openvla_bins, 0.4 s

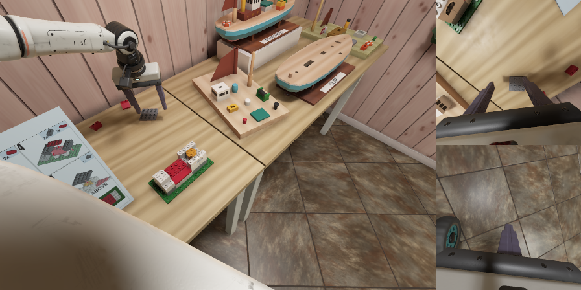R 385 797 610, 32 53 78, 85 20 -49, 0. L -236 -134 724, 0 49 87, -98 17 -10, 80. Base. Head 25 52. Camera 1305, 0 -62 -79

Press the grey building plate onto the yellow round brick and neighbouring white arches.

128 128 128 128 128 128 0 104 114 161 136 141 154 160 128 128 128 128 128
